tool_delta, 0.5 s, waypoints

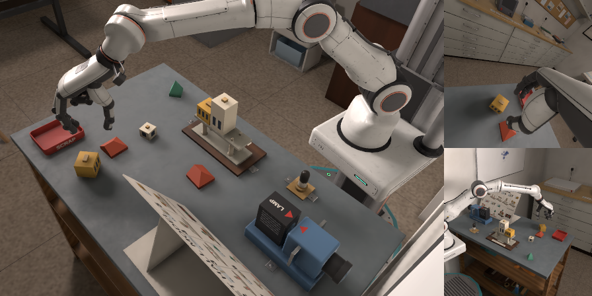R -307 696 709, 2 100 -4, -100 2 -7, 65, tips 21 23 177, 34 109 178, 9 109 178, -14 57 94, -30 55 84. Camera 849, 4 73 68, 100 -6 0

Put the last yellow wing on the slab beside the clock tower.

R524529570498495515500t499500500i500500500r500500500l500500499
